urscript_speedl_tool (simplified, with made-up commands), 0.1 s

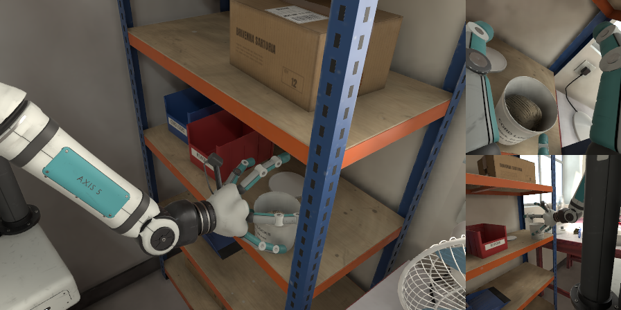R 87 500 556, 85 17 49, 43 31 -85, 158, tips 0 -100 141, 94 -31 141, 59 80 141, -59 81 141, -94 -31 141. Camera 947, 0 57 82, 100 -1 0

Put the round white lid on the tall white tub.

speedl(in_tool([-0.021, -0.031, -0.118, -0.29, -0.10, 0.42]), a=5)
rq_move(0)
set_thumb([0.000, 0.000, 0.000])
set_index([0.000, 0.000, 0.000])
set_middle([0.000, 0.000, 0.000])
set_ring([0.000, 0.000, 0.000])
set_little([0.000, 0.000, 0.000])
